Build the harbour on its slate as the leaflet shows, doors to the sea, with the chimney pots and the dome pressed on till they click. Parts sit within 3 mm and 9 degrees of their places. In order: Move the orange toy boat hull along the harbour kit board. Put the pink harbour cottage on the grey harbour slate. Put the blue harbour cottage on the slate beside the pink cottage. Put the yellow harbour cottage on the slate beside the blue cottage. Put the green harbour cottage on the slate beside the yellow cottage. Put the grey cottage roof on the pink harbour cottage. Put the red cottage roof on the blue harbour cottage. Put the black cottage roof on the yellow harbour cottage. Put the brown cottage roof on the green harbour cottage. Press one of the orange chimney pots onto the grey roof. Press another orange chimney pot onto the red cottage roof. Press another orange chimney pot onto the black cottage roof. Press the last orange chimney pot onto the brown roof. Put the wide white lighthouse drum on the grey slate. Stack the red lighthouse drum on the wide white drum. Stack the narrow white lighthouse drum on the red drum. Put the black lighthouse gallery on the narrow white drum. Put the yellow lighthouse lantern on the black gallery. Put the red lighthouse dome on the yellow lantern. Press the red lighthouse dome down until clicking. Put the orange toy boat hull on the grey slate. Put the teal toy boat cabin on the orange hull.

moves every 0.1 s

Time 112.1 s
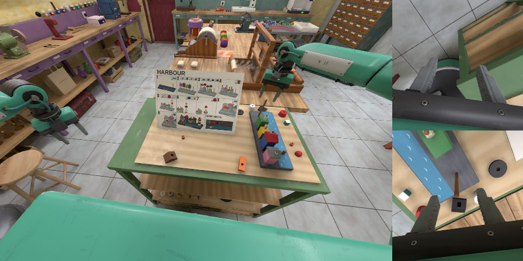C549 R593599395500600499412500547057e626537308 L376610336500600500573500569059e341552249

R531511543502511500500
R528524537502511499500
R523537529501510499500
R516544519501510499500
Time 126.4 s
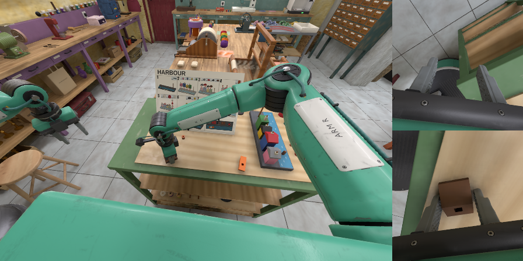C549 R472635329500600500458500591041e559546330 L376610336500600500573500569059e342552249

R501499499500500500460
R501499499500500500490
R501499499500500500490
R501499499500500501490
hold
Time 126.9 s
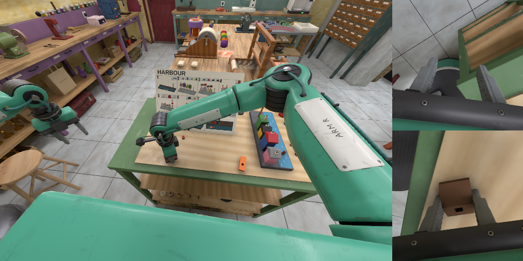C549 R472635329500600500458500591041e560546330 L376610336500600500573500569059e342552249

hold
R501488499500502500500
R501475499500506500500
R503464500501511499500
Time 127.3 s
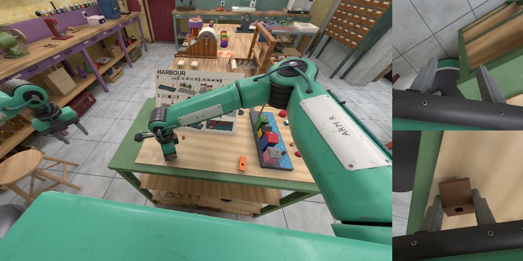C549 R472628329500600500464500593041e561543330 L376610336500600500573500569059e342552249

R506458501500516499500e508473496
R511456502500518500500e513472495
R517458504500518500500e519473494
R523461506500518500500
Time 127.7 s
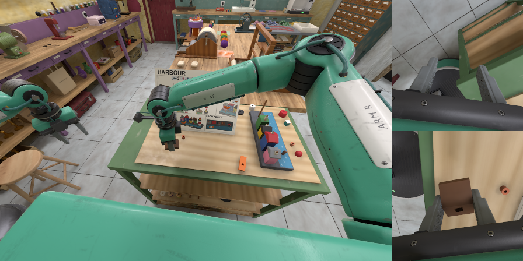C549 R477612331500600501486499599041e567530328 L376610336500600500573500569059e342552249

R527464508500519500500
R532469511500519500500
R536474512500519500500
R539480513499519500500
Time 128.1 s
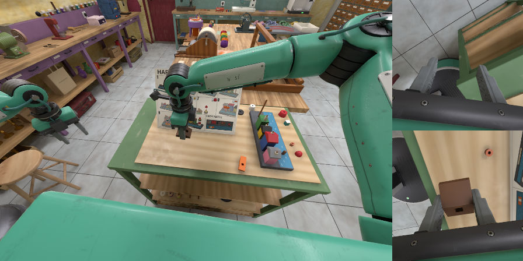C549 R492597337500600501519499598041e581522324 L376610336500600500573500569059e342552249

R541484513500518500500
R542488514500518499500
R543490514500519499500
R543494514500519500500e532495486
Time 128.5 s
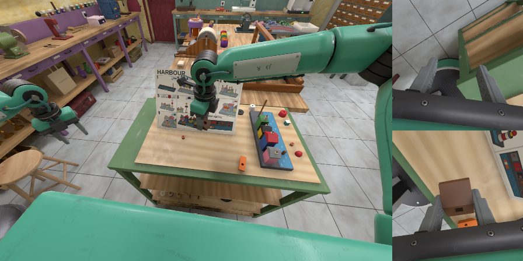C549 R510593343500600501546499589041e597519319 L376610336500600500573500569059e342552249

R543496515500518500500
R543497515500518500500
R543499514500519500500
R543499514500519500500
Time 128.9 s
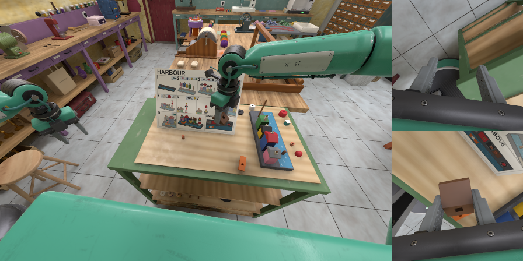C549 R529592350500600500569500572041e611518312 L376610336500600500573500569059e342552249

R544499515500518499500
R544499515500518499500e523500485
R543499514500519500500
R542498515501519500500
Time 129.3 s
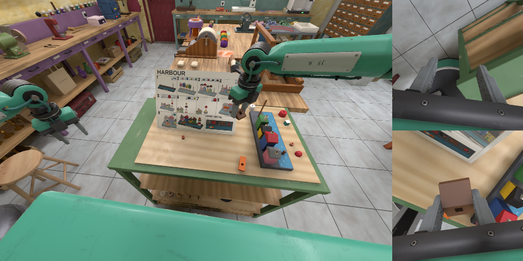C549 R548592357500600500587500550041e622519305 L376610336500600500573500569059e342552249

R544499515500518500500
R544499515500518500500
R544500515500519500500
R543499515500519499500e512502489
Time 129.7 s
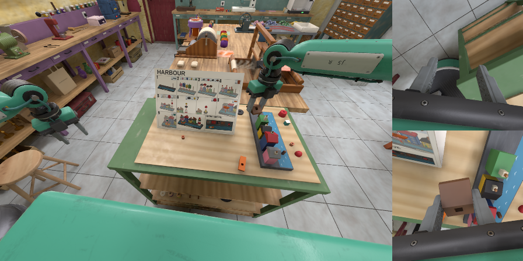C549 R564592364500600500596500527041e631522299 L376610336500600500573500569059e341552249

R543499514500518499500e510501490
R541501514501518500500e510503491
R539505513501517500500
R529510510500514500500
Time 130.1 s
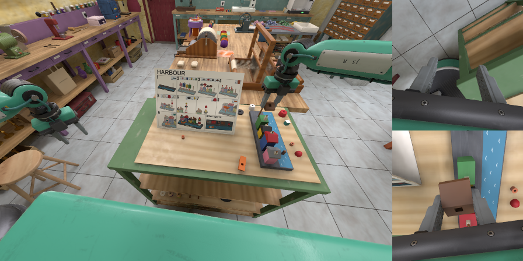C549 R582593370500600500600500500041e636523295 L376610336500600500573500569059e341552249

R519513506500510500500
R509513502500506499500
R503510500500504499500
R500507499
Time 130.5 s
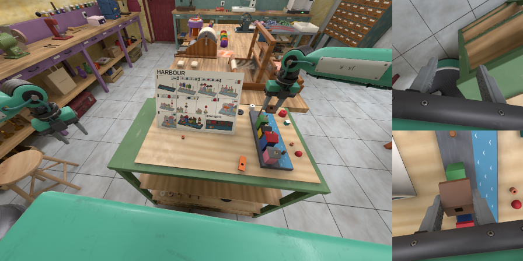C549 R587599372501600500599499489041e636525295 L376610336500600500573500569059e341552249

R500504499
R501502498
hold
hold
hold
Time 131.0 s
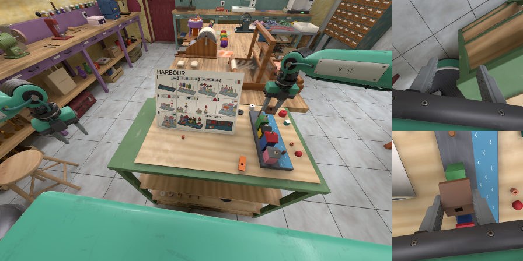C549 R587600372501600500599499489041e637526295 L376610336500600500573500569059e341552249

R500505500501500501500
R500511500
R501513499500500501500
R501511499
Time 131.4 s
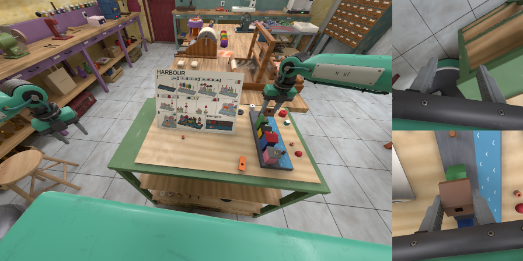C549 R587604372500600500599500489041e637528295 L376610336500600500573500569059e341552249

R501509499
R500507499
R500506499
R501504499
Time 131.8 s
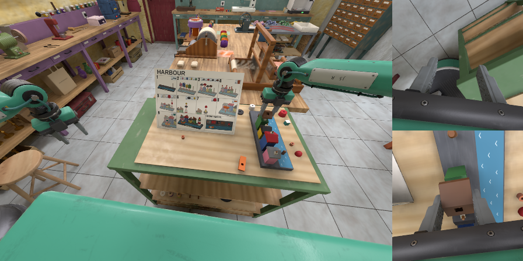C549 R587608373500600500599500489041e637530296 L376610336500600500573500569059e341552249

R501502499
hold
hold
hold
R501505499
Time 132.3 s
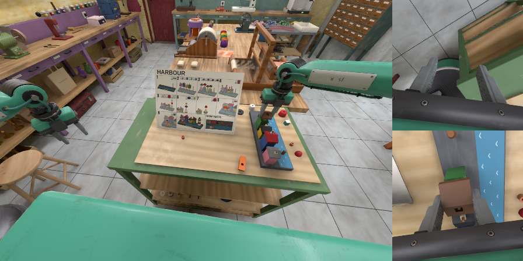C549 R587608373500600500599500489041e637530296 L376610336500600500573500569059e341552249

R501510499
R501510499
R500507499
R500504499
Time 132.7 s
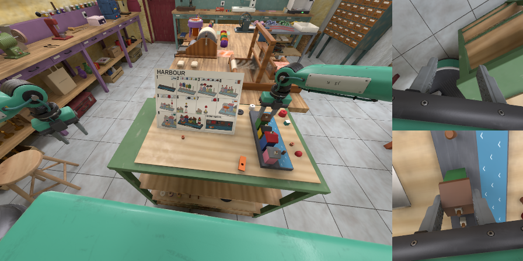C549 R587613373500600500599500489041e637532297 L376610336500600500573500569059e341552249

R501502499501501500511
hold
hold
hold
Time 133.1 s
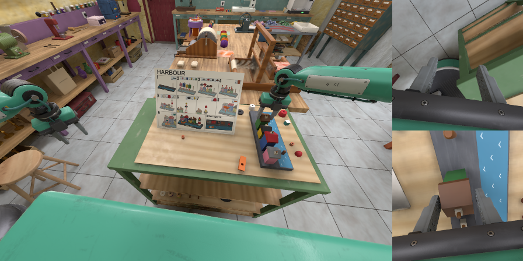C549 R587613373500600501599500488052e637532297 L376610336500600500573500569059e341552249

hold
hold
R500488499
R498477499500498500500e497489499
R489470497500493500500e494485501
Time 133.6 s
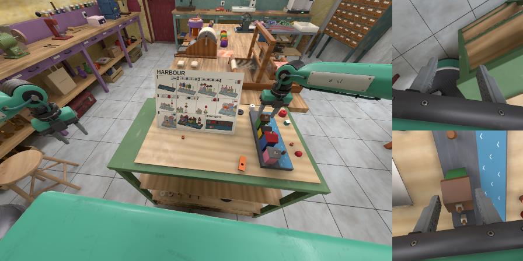C549 R586608373500600501599500489052e637530296 L376610336500600500573500569059e341552249

R476471494500488500500
R463481493500485500500
R454493492499484500500
R449499491499484500500
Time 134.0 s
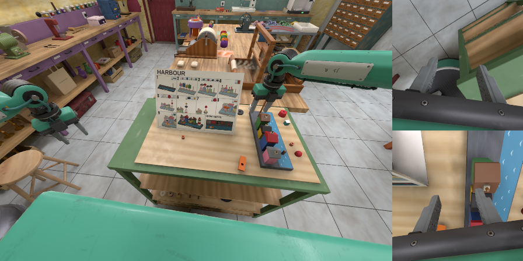C549 R571601370500600500599500510052e631526301 L376610336500600500573500569059e341552249

R449500491500484500496e475496520
R450500491500483501500e473495520
R450499490500483501496
R451499490500484500500
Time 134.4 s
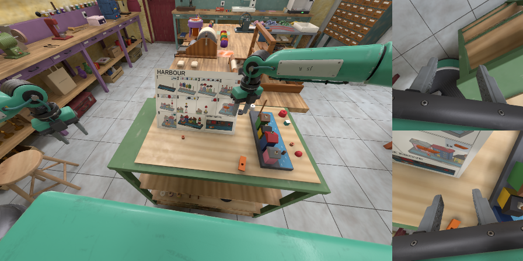C549 R549601367500600500594501535044e620524309 L376610336500600500573500569059e342552249

R451500491500484500497
R450499492501484501500
R450499491501484501496
R450499491500484500500
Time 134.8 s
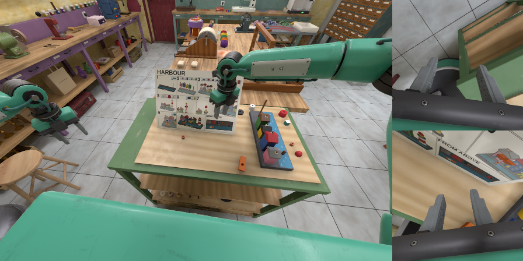C549 R529601363500600500584500554037e606524317 L376610336500600500573500569059e342552249

R450499491500484500497e458500517
R450499491500484501500
R451499491500484501500
R451503491500484500500
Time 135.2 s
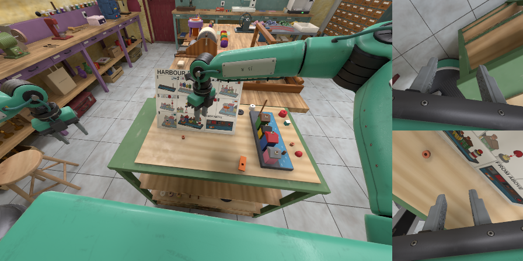C549 R504601359500600499566501575034e588525323 L376610336500600500573500569059e342552249

R453509492501484500500
R463525493501484501500
R475537495500484501500
R487543497500485500500
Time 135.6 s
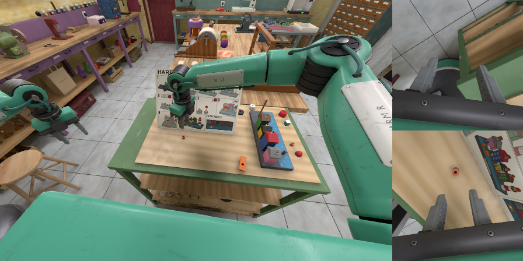C549 R487611357500600499546501589034e574532328 L376610336500600500573500569059e342552249

R494541498501487500500e488522505
R498531498501491501500
R500518498500495501500
R501508498
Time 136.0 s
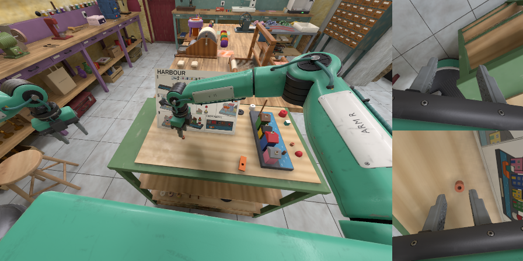C549 R485625356500600499533501595034e570540329 L376610336500600500573500569059e342552249

R501502499
hold
hold
R501507501501500500500
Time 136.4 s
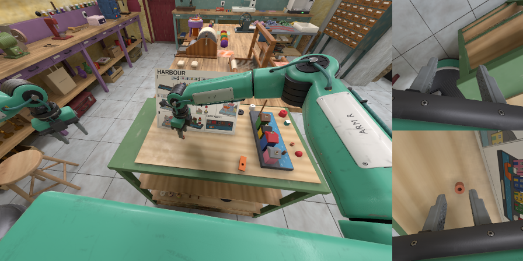C549 R485625356500600499532501595034e570540330 L376610336500600500573500569059e342552249

R501514502
R501517501
R501515500
R500511500
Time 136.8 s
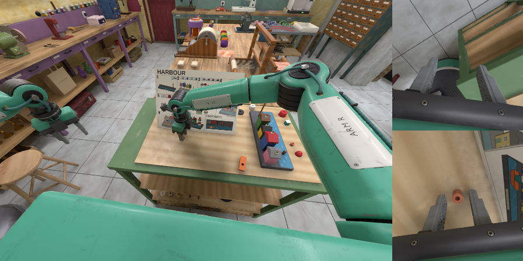C549 R485632357500600500532500595034e569544330 L376610336500600500573500569059e342552249

R501506499501500500466
R501503499
hold
hold
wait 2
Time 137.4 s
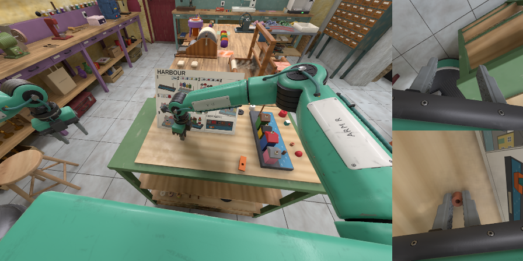C549 R485634357500600501532499595015e569546330 L376610336500600500573500569059e342552249

R501488499
R502475499
R505460498500499500500
R509451495500497500500
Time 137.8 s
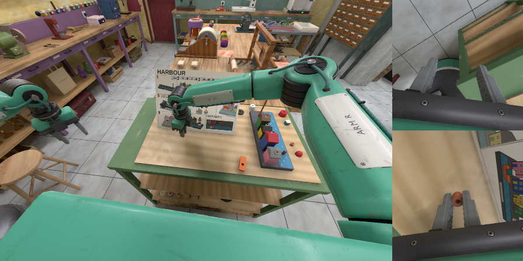C549 R486625357500600501532499595015e571540329 L376610336500600500573500569059e342552249

R517450492500497500500
R525453490499497500500
R533459487499497500500e531475489
R539465484499498500500
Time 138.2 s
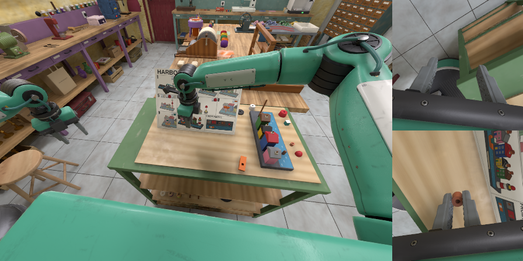C549 R494607354500600501528499596015e583528325 L376610336500600500573500569059e342552249

R544472482500497500500
R547479481500497500500
R549486480499498500500
R550490480499497499500e545495478
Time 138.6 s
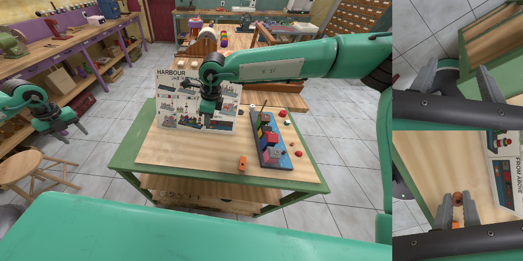C549 R513595347499600501524499597015e604522317 L376610336500600500573500569059e342552249

R551494480499497499500e545497475
R552497479500497500500e545501472
R552500479500497500500e546504469
R552500479e544506467
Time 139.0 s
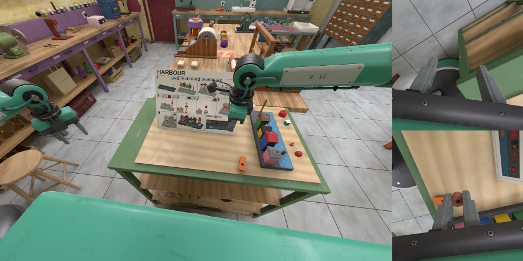C549 R538593338499600501519499598015e624522305 L376610336500600500573500569059e342552249

R551500480499498500500e541508465
R551500480499497500500e539510462
R551500479500497500500e538512458
R551500480500497500500e535513456
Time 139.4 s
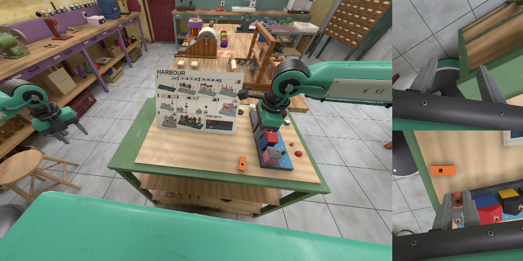C549 R560593330499600501515499599015e643526287 L376610336500600500573500569059e342552249

R549502481500497499500
R545505482500498499500
R534510486500498500500
R522514491
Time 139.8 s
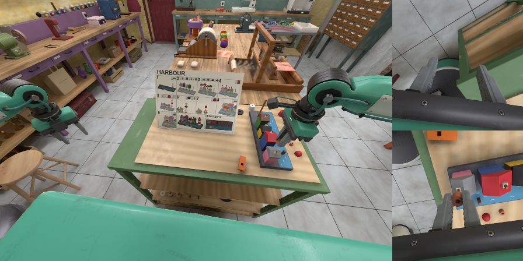C549 R578596323499600501512499599015e655533269 L376610336500600500573500569059e341552250

R511514496
R503511498
R500507499500499499500
R500505499
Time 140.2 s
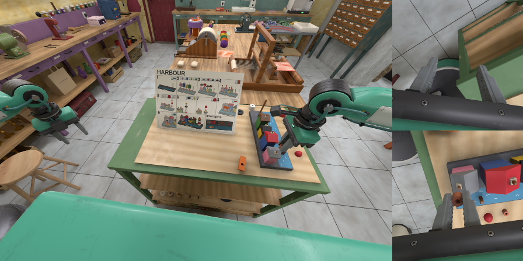C549 R581601322500600501511499599015e657536267 L376610336500600500573500569059e341552250

R501503498500500500500
hold
R501499499
hold
hold
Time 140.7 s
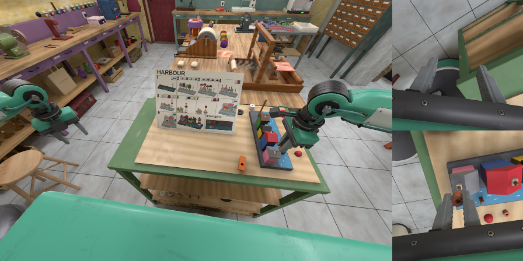C549 R581602322500600500511500599015e657537267 L376610336500600500573500569059e341552250

hold
R500506500
R501512502e498501505
R501513502
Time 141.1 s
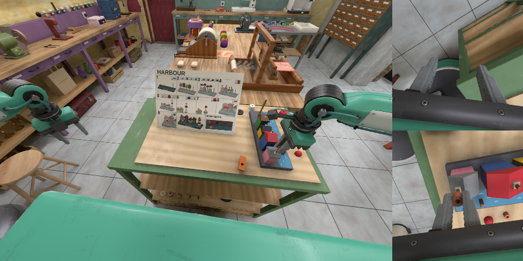C549 R582605323500600500511500599015e657537268 L376610336500600500573500569059e341552250

R500511500500500500500
R500509498
R501507499
R501507499
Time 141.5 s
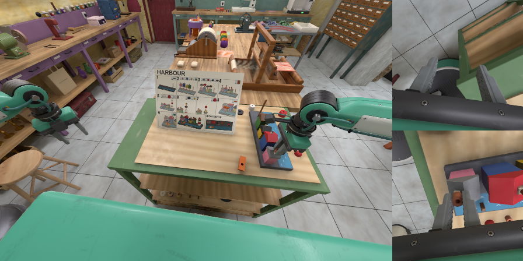C549 R582610323500600500510500599015e656538269 L376610336500600500573500569059e341552250

R500507499
R500508499
R500511499
hold
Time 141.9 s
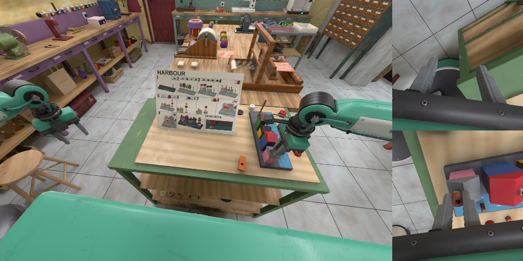C549 R582610323501600501511499599015e657539270 L376611337500600500573500569059e342552250

hold
hold
hold
R501507499
R501504499
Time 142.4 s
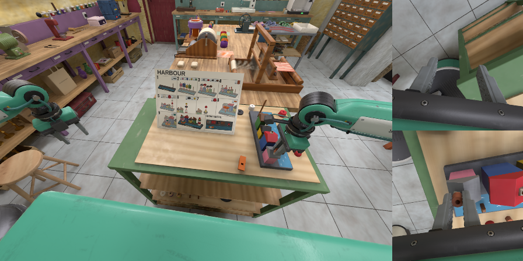C549 R582610323500600500511499599015e657539270 L376611337500600500573500569059e342552250

R500502499
R500499499
R500497499
R500495499
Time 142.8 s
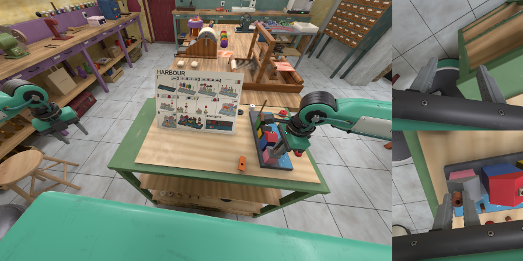C549 R581610323500600500511500599015e656539269 L376610336500600500573500569059e341552250

hold
hold
R501499499
hold
hold
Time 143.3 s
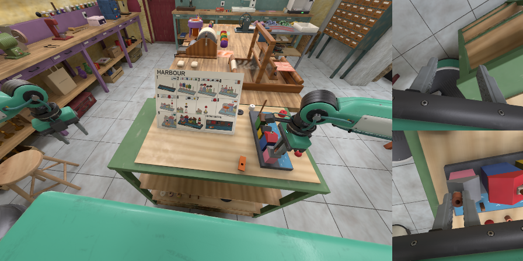C549 R581609323500600500510500599015e656539269 L376610336500600500573500569059e341552250

R501501499
R501503499
R500503499
R500501499500500500512
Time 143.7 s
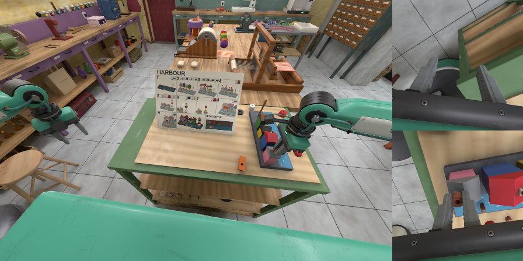C549 R581610323500600500511500599015e656539269 L376610336500600500573500569059e341552250

hold
R501500499
hold
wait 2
R500489499500501500500
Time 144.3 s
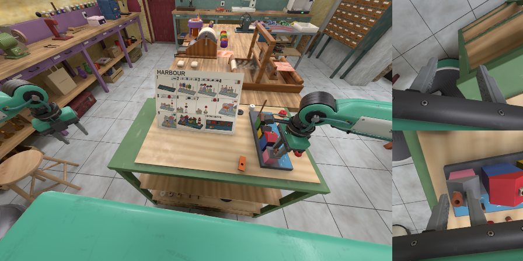C549 R582610323500600500511500599027e656539269 L376610336500600500573500569059e341552250

R500478499500503499500e499490499
R502473501500509499500e497486499
R504473504500515498500
R506475510499518498500
